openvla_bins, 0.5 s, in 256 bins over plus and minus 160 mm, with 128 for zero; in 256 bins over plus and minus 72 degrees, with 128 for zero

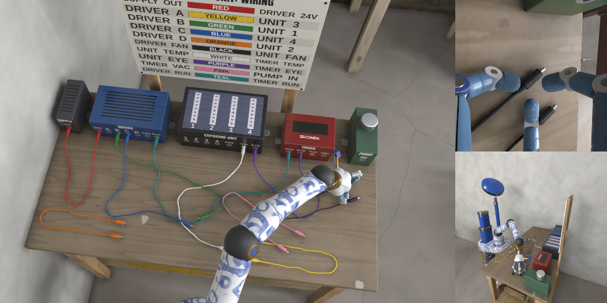R 407 111 1561, 52 14 84, 72 46 -52, 27, tips 0 -22 132, 18 11 133, -19 11 133. Base. Camera 1478, 0 -42 -91

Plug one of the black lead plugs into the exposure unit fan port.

129 131 135 128 128 128 25 128 133 128 124 125 128 133 125 128 128 128 128
